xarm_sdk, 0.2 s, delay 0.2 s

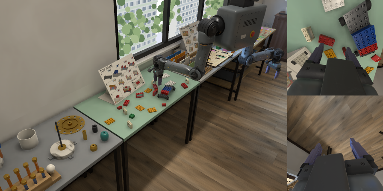R -55 -603 77, 0 0 -100, -97 26 0, 94. L 419 337 79, 0 0 -100, -98 20 0, 73. Base. Camera -960 1433 1080, 69 -48 -54, -57 -82 0
right.set_servo_cartesian([-55.5, -603.4, 77.3, -179.9, 0.0, -105.1])
right.set_gripper_position(850)
left.set_servo_cartesian([419.3, 336.6, 79.3, 179.7, -0.1, -101.3])
left.set_gripper_position(659)
base.move(0.0, 0.0, 0.0)

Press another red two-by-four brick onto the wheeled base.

left.set_servo_cartesian([453.1, 332.9, 77.5, 180.0, -0.2, -110.5])
base.move(0.1, 0.0, 0.0)
